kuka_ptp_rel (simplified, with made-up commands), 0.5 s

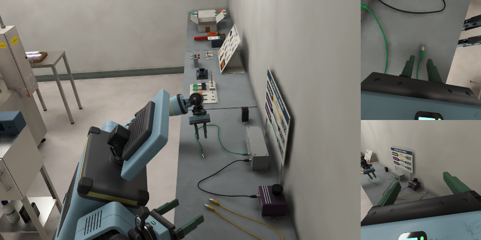R joints 55 68 53 138 -77 77 8, 330 -339 432, 86 50 -7, 50 -82 29, 110. L joints 83 67 -35 85 -73 101 -73, 497 420 96, 0 -54 -84, -100 2 -1, 32. Torso joints 369. Base. Camera 301 -937 1163, 5 82 -57, 99 -12 -9

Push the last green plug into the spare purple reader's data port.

L: PTP_REL {A1 -9.67, A2 1.10, A3 -1.01, A4 8.01, A5 -2.09, A6 -12.30, A7 3.81}
